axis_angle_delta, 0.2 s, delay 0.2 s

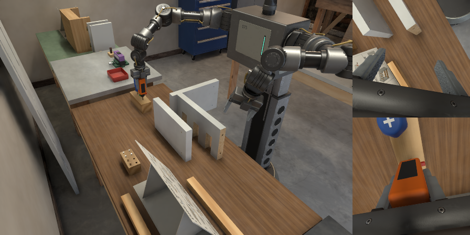R 587 -420 168, 0 0 -100, -100 1 0, 42. L 471 293 343, 1 -37 -93, -68 68 -28, 88. Base. Camera 1116 887 937, -41 -69 -59, -86 52 -1

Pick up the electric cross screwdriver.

right position: 0.0 0.0 0.5; rotation: -0.99 0.06 0.12 0.1; gripper: 3.2
left position: 0.0 0.0 0.0
